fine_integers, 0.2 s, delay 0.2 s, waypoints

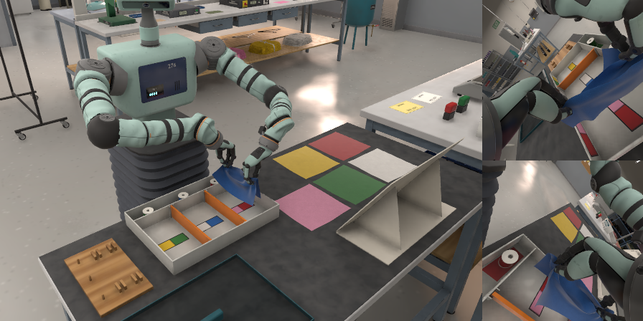R 360 51 153, 1 3 -100, 1 100 3, 0, tips 13 38 103, 19 45 105, 4 40 103. L 494 49 155, 0 -2 -100, 1 100 -2, 0, tips 12 -32 103, 17 -44 105, 3 -46 104. Base. Camera 1306 -686 856, -66 56 -50, 65 76 0
36002,5063,15344,117,31335,414,0,1290,3814,10274,1885,4523,10488,412,4036,10342,49359,4950,15543,-125,-31379,316,0,1242,-3230,10328,1668,-4357,10474,327,-4561,10394,0,0,0

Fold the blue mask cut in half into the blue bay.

35701,2541,15374,112,31423,223,0,1481,4910,9778,1723,3559,10087,343,3867,10247,49005,2460,15503,-50,-31445,338,0,1473,-4437,9831,1648,-3360,10046,370,-4441,10274,22,95,-1
